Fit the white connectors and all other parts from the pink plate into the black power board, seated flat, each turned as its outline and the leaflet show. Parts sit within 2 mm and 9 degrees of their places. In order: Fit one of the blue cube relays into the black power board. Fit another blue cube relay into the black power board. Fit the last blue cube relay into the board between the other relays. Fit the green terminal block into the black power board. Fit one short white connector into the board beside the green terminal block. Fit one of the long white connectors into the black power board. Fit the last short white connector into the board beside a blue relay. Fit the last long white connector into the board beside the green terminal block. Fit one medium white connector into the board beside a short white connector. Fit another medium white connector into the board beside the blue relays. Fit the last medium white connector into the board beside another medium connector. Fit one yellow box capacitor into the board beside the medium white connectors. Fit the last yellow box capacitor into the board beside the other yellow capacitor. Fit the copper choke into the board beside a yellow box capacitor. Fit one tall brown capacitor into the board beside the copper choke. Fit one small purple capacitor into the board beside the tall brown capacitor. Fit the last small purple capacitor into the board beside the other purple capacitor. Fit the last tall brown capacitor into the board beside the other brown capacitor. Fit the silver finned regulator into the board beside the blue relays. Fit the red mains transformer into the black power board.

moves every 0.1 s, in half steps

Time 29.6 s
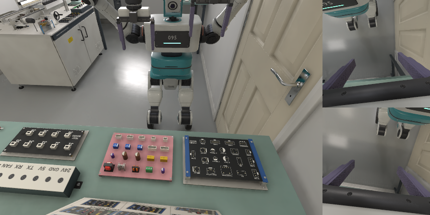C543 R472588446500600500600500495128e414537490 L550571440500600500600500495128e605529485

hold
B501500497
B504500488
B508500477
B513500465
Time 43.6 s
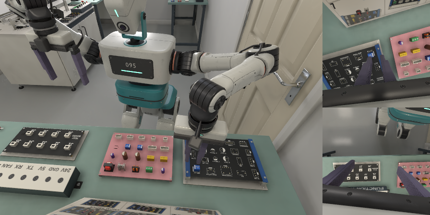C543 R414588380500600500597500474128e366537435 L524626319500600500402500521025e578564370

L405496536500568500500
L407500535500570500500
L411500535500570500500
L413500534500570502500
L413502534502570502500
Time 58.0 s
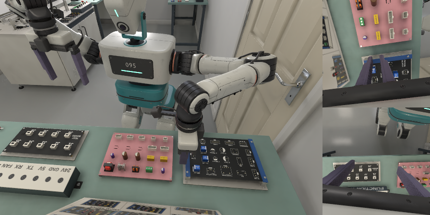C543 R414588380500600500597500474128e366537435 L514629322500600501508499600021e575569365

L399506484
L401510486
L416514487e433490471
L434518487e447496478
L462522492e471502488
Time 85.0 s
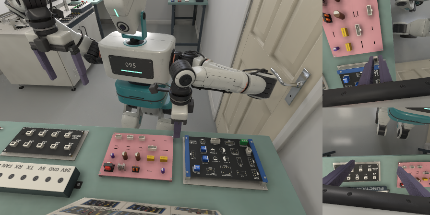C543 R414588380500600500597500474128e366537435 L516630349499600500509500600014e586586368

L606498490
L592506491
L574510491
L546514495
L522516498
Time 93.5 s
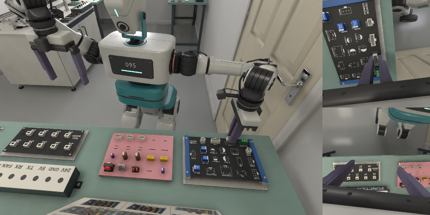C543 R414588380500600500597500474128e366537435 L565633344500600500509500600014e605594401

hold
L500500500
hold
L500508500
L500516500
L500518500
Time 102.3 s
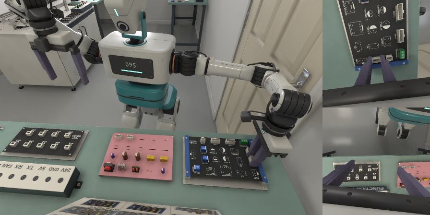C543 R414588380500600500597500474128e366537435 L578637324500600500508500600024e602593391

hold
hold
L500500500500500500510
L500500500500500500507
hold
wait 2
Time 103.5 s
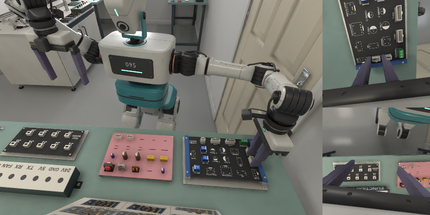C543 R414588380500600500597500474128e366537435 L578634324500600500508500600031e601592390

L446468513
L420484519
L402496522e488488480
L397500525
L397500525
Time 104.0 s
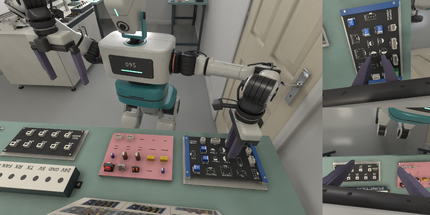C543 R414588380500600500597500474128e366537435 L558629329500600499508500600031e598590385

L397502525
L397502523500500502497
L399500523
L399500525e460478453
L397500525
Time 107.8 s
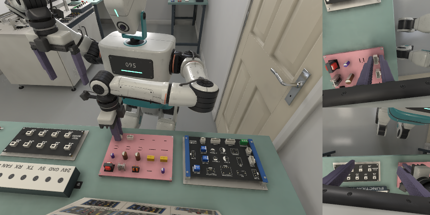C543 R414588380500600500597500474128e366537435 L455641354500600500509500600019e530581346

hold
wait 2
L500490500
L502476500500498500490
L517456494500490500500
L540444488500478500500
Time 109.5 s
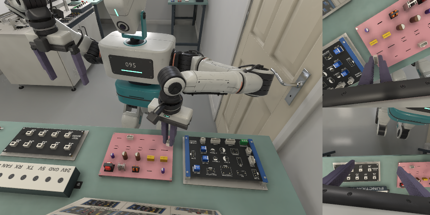C543 R414588380500600500597500474128e366537435 L509629338500600500407500537014e578579363

L602506469500446500500e560514551
L585508474500466500500
L554512483500484498500
L527516492
L510512498
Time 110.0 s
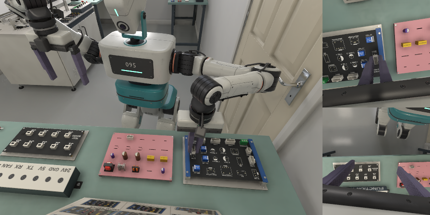C543 R414588380500600500597500474128e366537435 L527632332500600500400499508014e588583372

hold
hold
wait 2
L500508498
L500516498
L500518500
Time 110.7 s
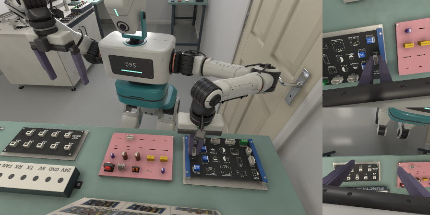C543 R414588380500600500597500474128e366537435 L528635332500600500400500509014e589584372

L500516500
hold
L500504500
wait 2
L500500500500500500510
L500500500500500500507
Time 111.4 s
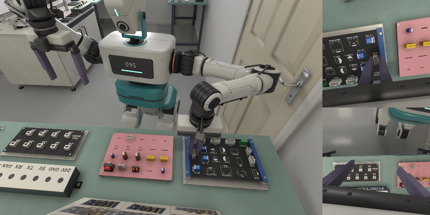C543 R414588380500600500597500474128e366537435 L528637332500600500400500509014e589585372

hold
hold
hold
hold
L500490500
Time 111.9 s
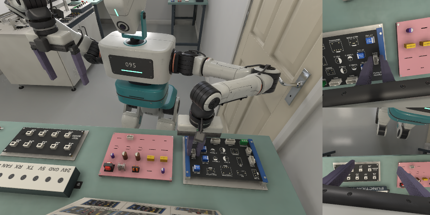C543 R414588380500600500597500474128e366537435 L528637332500600500400500509021e589585372

L500472500
L490452502
L475436509
L452446516
L426474526e459470468
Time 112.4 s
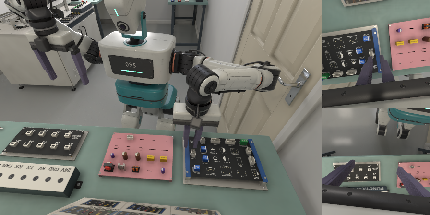C543 R414588380500600500597500474128e366537435 L522624334500600500400500508021e585580369

L408494531500500500508e447470462
L403500532e441474459
L401500535500500502514e435474460
L403500534
L404502532
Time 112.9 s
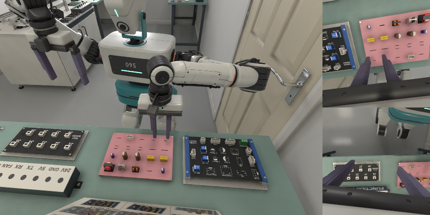C543 R414588380500600500597500474128e366537435 L496623343500600499400500508035e568572358

L403506532
L404514532
L406526532
L420536527
L443544520
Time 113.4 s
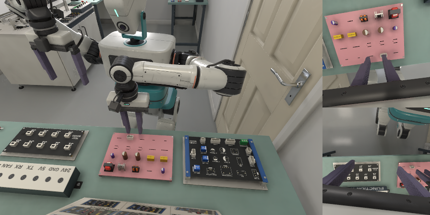C543 R414588380500600500597500474128e366537435 L471629351500600500400500508035e546570351

L466542511
L485534505
L496522501
hold
hold
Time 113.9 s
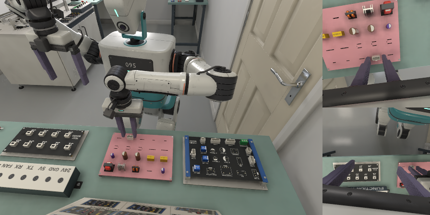C543 R414588380500600500597500474128e366537435 L467636353500600500400500508035e542573349

hold
L502512500
L502524500
L500524500e500506498
L500516500e498500500
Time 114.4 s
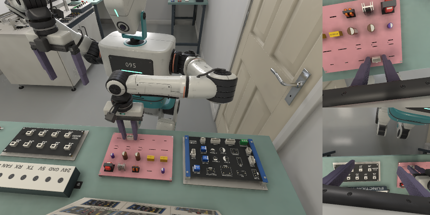C543 R414588380500600500597500474128e366537435 L467641353500600500400500508035e542574349

hold
hold
L500500500502500500482
hold
hold
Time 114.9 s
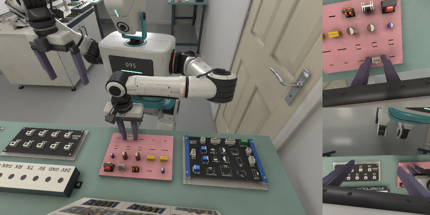C543 R414588380500600500597500474128e366537435 L467641353500600500400500508035e542574349

hold
hold
hold
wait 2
L500488500500500500490
L502476500
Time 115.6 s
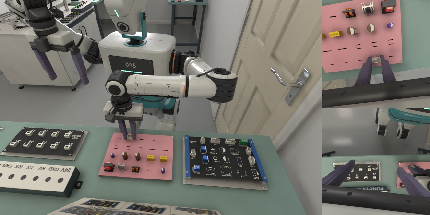C543 R414588380500600500597500474128e366537435 L467640353500600500400500508024e542574349

L515460495498502500500
L536448488500506500500
L567450476500520500500
L593460467500532500500
L606476462500540498500
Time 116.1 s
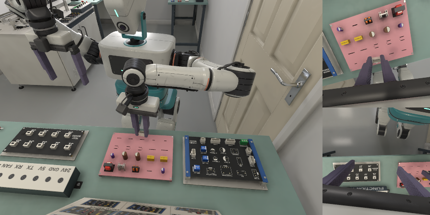C543 R414588380500600500597500474128e366537435 L484628347499600500403499526024e556572353

L610488461500546498500
L612496461500550498500
L614500460500552498500e581524545
L614502460500554498500
L612500459500556498500
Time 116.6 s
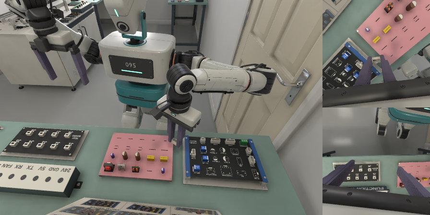C543 R414588380500600500597500474128e366537435 L514627336499600500427499568024e579579364

L612502459500558498500
L612500459500558498500
L612500461500556498500
L612500461500554498500
L612500459498552498500
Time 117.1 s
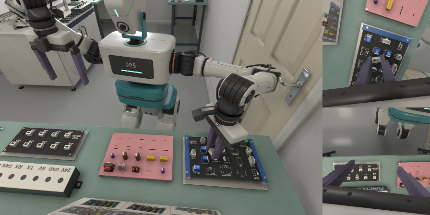C543 R414588380500600500597500474128e366537435 L545627325499600501471499596024e592586375

L614502458497550496500
L612504459497546496500e515500521
L608508459500542498500
L595514464500530498500
L576520472500518498500
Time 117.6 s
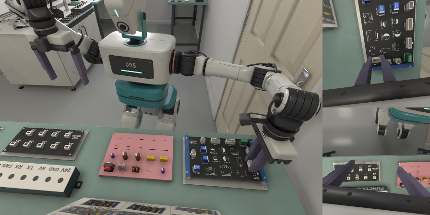C543 R414588380500600500597500474128e366537435 L573629315499600501506499600024e596588381

L545522482
L518522490498502498500
L505514495
hold
hold
L498508500
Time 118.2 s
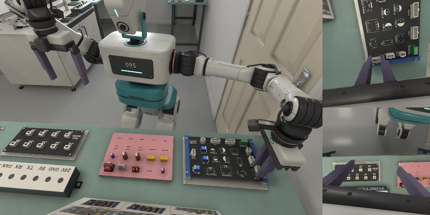C543 R414588380500600500597500474128e366537435 L577633313500600500508500600024e596589382

L498518500
L500520500
L500516498
L498510498
hold
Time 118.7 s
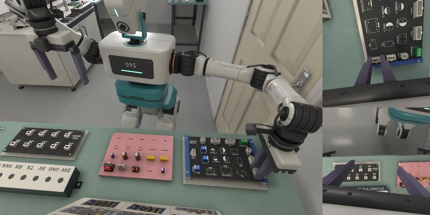C543 R414588380500600500597500474128e366537435 L577637313500600500508500600024e597590382

L500502500
hold
L500502500500502500510
L500502500500502500507
L500502500500500500500
hold
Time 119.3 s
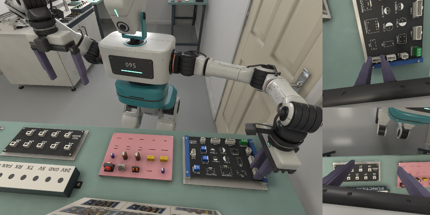C543 R414588380500600500597500474128e366537435 L577637313500600500509500600030e597590382

hold
hold
L500498500
L500490500
L494480499
L470478504500504500500
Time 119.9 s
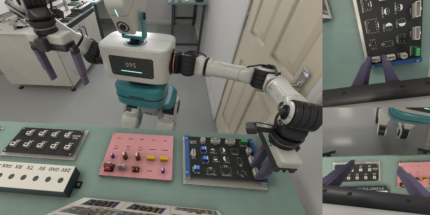C543 R414588380500600500597500474128e366537435 L577636313500600500509500600031e597590382

L441482510500512500500
L411488516500530500500
L391494518500550500500
L388498519500560500500
L390500521500564500503e475486468
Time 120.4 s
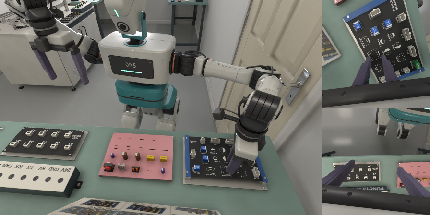C543 R414588380500600500597500474128e366537435 L553632317500600499542500591031e593588376

L396500519500566502500
L397498517502566502505
L399500517502566502500
L401500516500566500500
L398500519500566500500
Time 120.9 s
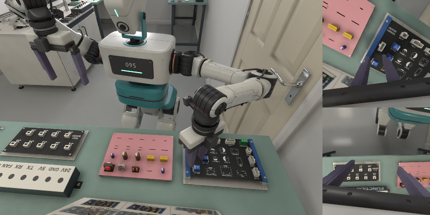C543 R414588380500600500597500474128e366537435 L525632322501600500587500549036e583585365

L394500520500566502500e444486456
L389502519500564502500e436484456
L389504519500558502500
L400508519500542502500
L419510515500526502500
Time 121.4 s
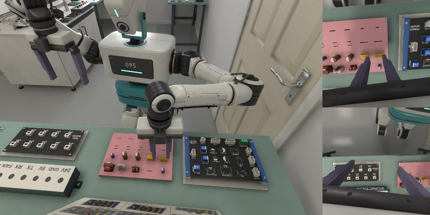C543 R414588380500600500597500474128e366537435 L496633328500600500600500496036e564582354

L451514508
L476516503
L492512502500500500500
hold
hold
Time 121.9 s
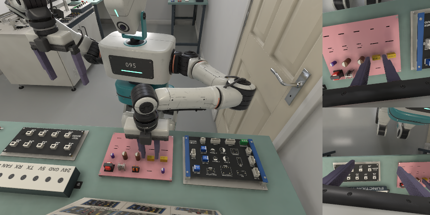C543 R414588380500600500597500474128e366537435 L489636329500600500600500491036e559583351

hold
L502516500
L500530500
L500526500
L500516500
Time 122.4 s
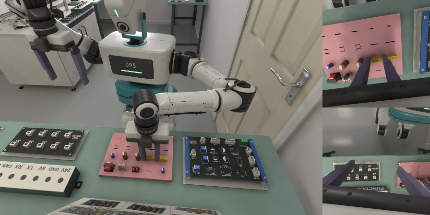C543 R414588380500600500597500474128e366537435 L489640329500600500600500491036e559585351

hold
hold
L500500500498500500481
hold
hold
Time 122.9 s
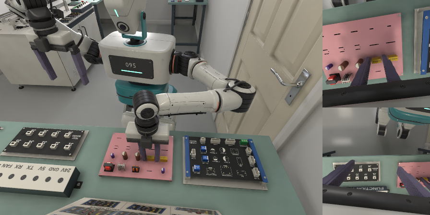C543 R414588380500600500597500474128e366537435 L489641329500600500600500491036e560586351

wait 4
L500498500500500500490
hold
L500500500
hold
L500500500
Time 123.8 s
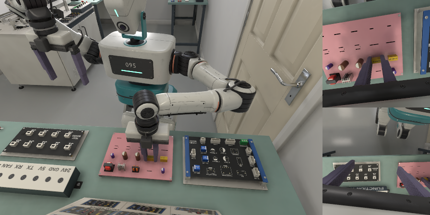C543 R414588380500600500597500474128e366537435 L489641329500600500600500491025e560586351

L500490500
L502476500
L510458500500494500500
L524444499502484500500
L558444496502466500500
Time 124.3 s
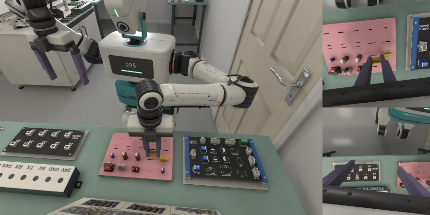C543 R414588380500600500597500474128e366537435 L493631329500600500600500500025e561582352

L589458496500448500500e567486537
L603478495500440500500e577496545
L605492495502436500500e571504547
L601500494502436500500e565510548
L597500494500436498500
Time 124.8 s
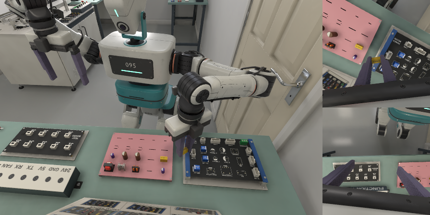C543 R414588380500600500597500474128e366537435 L520627327499600500583501555025e580582364

L595500495500436498500
L595500495500436500500
L599500494500436500500
L603500493502436498500
L607504494502438498500
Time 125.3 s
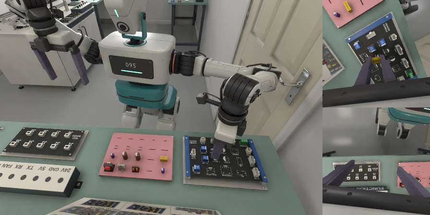C543 R414588380500600500597500474128e366537435 L547627325500600500536500593025e593586377

L609508494500442498500
L597514494500456498500
L577520496500474498500
L547524499
L520522500
